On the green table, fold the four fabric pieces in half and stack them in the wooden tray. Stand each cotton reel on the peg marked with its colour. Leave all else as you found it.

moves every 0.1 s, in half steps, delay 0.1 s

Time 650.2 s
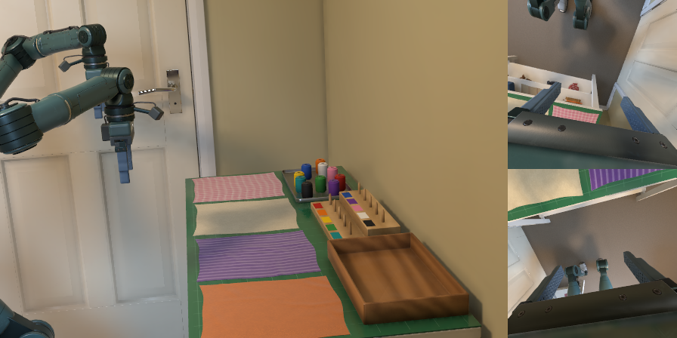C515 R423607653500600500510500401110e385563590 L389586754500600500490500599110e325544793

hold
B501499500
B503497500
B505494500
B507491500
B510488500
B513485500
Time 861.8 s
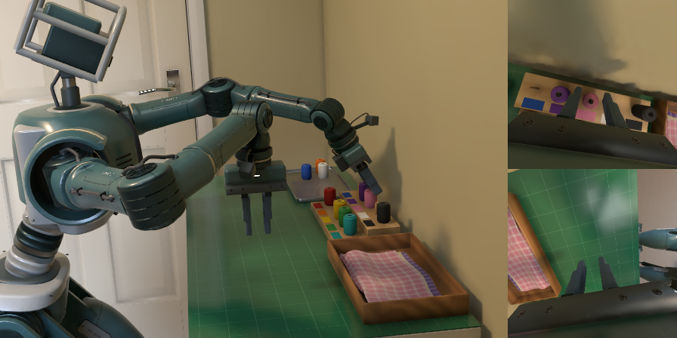C515 R497616570500600500400500491024e460576507 L567623662550587506511500401040e477571700

L500468500
L500480500
hold
hold
L490498531500498500500e490488528
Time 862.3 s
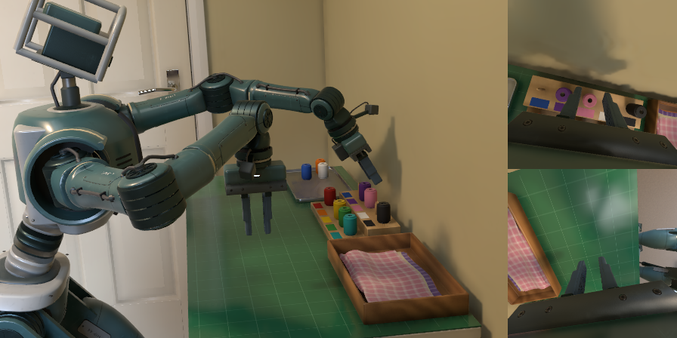C515 R497616570500600500400500491024e460576507 L567619661550587506511500401040e477569700

L480496561500494500500e479480554
L476494574499492499500
L476498571500492500500
L476498571500492500500
L476496571500492500500
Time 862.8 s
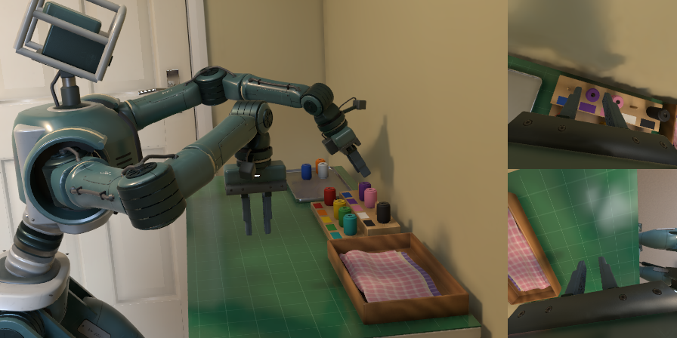C515 R498616570500600500400500491024e460576507 L561618680550586509518500402040e470565716

L477498570501492501500
L477500570500492503500e471494543
L477500570499492501500
L477498570500494500500
L477500570500494500500
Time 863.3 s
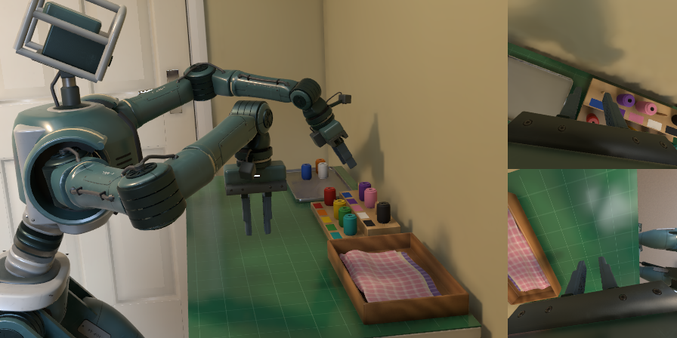C515 R497616570500600500400500491024e460576507 L555617700549587512525500403040e462565729

L477500570500492500500
L476502571500492500500e467498535
L476502571500492500500
L474504578501490501500
L474508581501490501500
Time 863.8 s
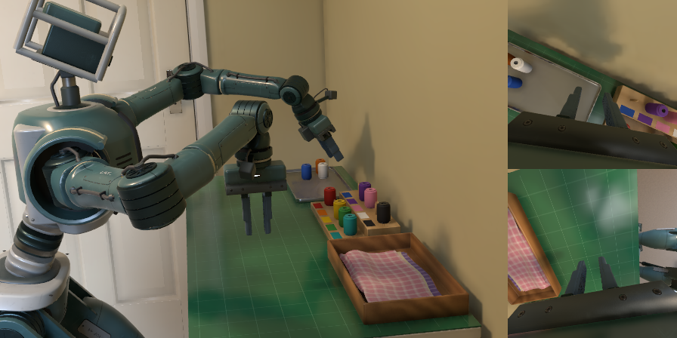C515 R497616570500600500400500491024e460576507 L549618720547586516532500405040e453566739

L472508582500490500500
L472510582500490500500
L474512581500490500500e466508525
L474512578500490500500e466506523
L474512575500490500500e472510520
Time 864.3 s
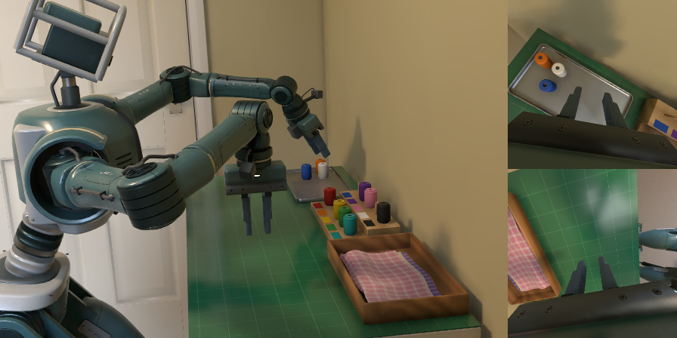C515 R497616570500600500400500491024e460576507 L542620741546587520540500409040e445568746

L477512570500492500500e475512517
L479514563500494500500e478510515
L481516556501494501500
L484516547
L488514538500498500500
